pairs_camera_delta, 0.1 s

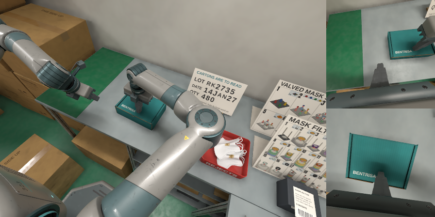R -129 9 826, -11 57 82, 89 42 -17, 0. L -329 -51 757, 12 22 97, 91 37 -19, 0. Base. Camera 750, 7 -60 -80

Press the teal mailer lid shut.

R: position x=-1 y=+8 z=+9 rotation rx=-0.8 ry=-0.3 rz=+0.2 | L: position x=+0 y=-1 z=+1 rotation rx=-0.1 ry=+0.0 rz=+0.0 | base forward=+0 left=+0 turn_left=+0.0
